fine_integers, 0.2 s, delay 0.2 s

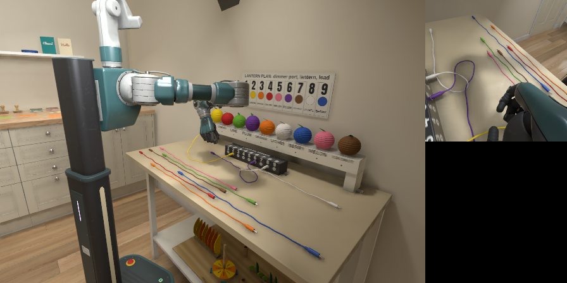R 439 -257 114, 34 -36 -87, -92 -32 -23, 14, tips 17 26 107, 17 67 108, 6 44 74, -10 40 66, -21 39 59. Base. Camera -526 -763 442, 84 47 -29, 49 -87 2
43940,-25711,11417,23571,-17839,7746,1413,1692,2627,10689,1746,6706,10777,647,4374,7384,-967,4044,6578,-2123,3891,5946,0,0,0

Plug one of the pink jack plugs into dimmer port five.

36236,-32522,9832,20312,-19980,6271,1417,1700,2621,10689,1747,6710,10773,647,4376,7394,-975,4068,6493,-2100,3894,5958,-7,6,0
